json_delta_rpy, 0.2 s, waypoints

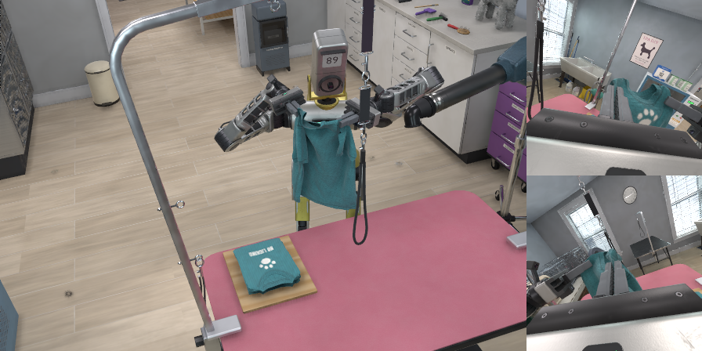R 503 -84 1387, 90 43 5, 43 -88 -21, 4. L 566 52 1382, 72 -69 5, -69 -70 15, 4. Base. Camera 2002 31 2189, -81 -13 -57, -11 99 -8

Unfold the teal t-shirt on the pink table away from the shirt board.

{"right": {"position": {"x": 22.5, "y": -5.4, "z": -7.3}, "rotation": {"roll": -11.5, "pitch": -0.9, "yaw": -1.7}, "grip": 0.00}, "left": {"position": {"x": 46.3, "y": -20.1, "z": -7.2}, "rotation": {"roll": 4.6, "pitch": -1.1, "yaw": 1.5}, "grip": 0.05}}
